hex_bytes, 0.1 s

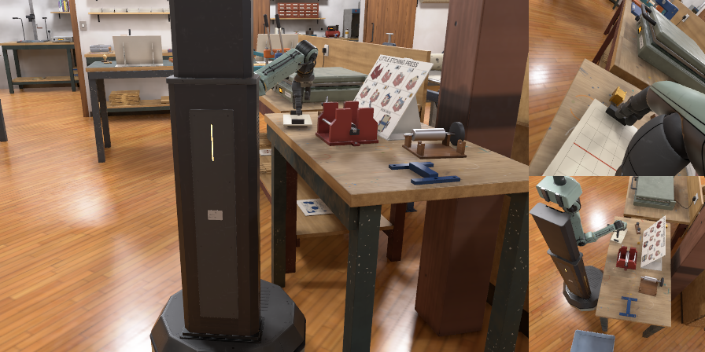R 137 355 1912, -1 100 0, 4 0 100, 115, tips 20 -13 147, 31 125 149, 9 126 150, -13 49 80. Base. Camera 1300, 0 32 95, 100 0 0

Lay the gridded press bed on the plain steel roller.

8077F78218008007F2000800800800800800800800800800800800800800800800
